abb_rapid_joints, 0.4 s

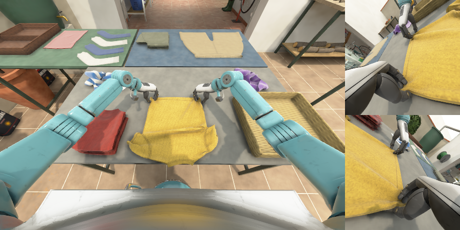R joints 52 24 -39 71 60 -64 -31, 598 -159 816, 1 0 -100, 61 79 0, 21, tips 15 29 124, 21 64 126, 4 64 125. L joints 56 22 -47 69 61 -60 -25, 602 122 816, 0 -1 -100, -62 78 0, 18, tips 16 -31 125, 21 -64 126, 4 -64 125. Torso joints 288. Base. Head 0 56. Camera 146 0 1331, 56 0 -83, 0 -100 0
T_ROB_R: MoveAbsJ [52.0,24.1,-38.9,71.1,60.0,-64.3,-31.4], vmax, fine, tool0;
T_ROB_R: g_MoveTo 20.6;
T_ROB_R: Set_thumb [15.4,28.7,124.4];
T_ROB_R: Set_index [21.1,64.4,125.6];
T_ROB_R: Set_middle [4.3,64.2,125.1];
T_ROB_L: MoveAbsJ [55.8,22.2,-46.5,69.3,60.6,-60.4,-24.9], vmax, fine, tool0;
T_ROB_L: g_MoveTo 18.2;
T_ROB_L: Set_thumb [15.6,-30.9,124.9];
T_ROB_L: Set_index [21.3,-64.3,125.7];
T_ROB_L: Set_middle [4.4,-64.0,125.4];
Set_torso [287.8];
Set_base [0.0,0.0,0.0];
Set_head [0.1,56.1];

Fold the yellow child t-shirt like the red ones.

T_ROB_R: MoveAbsJ [52.4,23.6,-39.1,70.2,59.7,-64.3,-31.5], vmax, fine, tool0;
T_ROB_R: g_MoveTo 6.1;
T_ROB_R: Set_thumb [15.5,36.5,124.5];
T_ROB_R: Set_index [21.1,55.1,125.8];
T_ROB_R: Set_middle [4.3,56.2,125.1];
T_ROB_L: MoveAbsJ [56.2,21.5,-46.7,68.3,60.5,-60.4,-25.1], vmax, fine, tool0;
T_ROB_L: g_MoveTo 2.4;
T_ROB_L: Set_thumb [14.7,-39.6,124.9];
T_ROB_L: Set_index [21.3,-55.2,125.8];
T_ROB_L: Set_middle [4.4,-56.1,125.3];
Set_head [0.2,56.0];
